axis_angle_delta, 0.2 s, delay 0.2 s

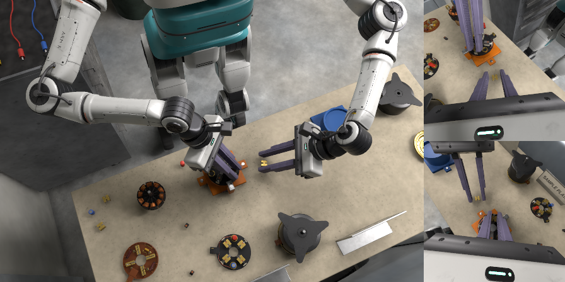R 512 -57 919, 36 42 -83, 77 -64 1, 16. L 504 36 884, -24 -59 -77, -93 37 0, 34. Base. Camera 747 -206 1788, -35 13 -93, 30 95 1

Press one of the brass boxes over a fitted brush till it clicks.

right position: -0.2 -0.2 -1.6; rotation: -0.55 0.83 -0.07 1.4; gripper: 0.0
left position: 0.1 0.0 -0.1; rotation: -0.01 1.00 -0.02 0.1
base: 0.0 0.0 0.0
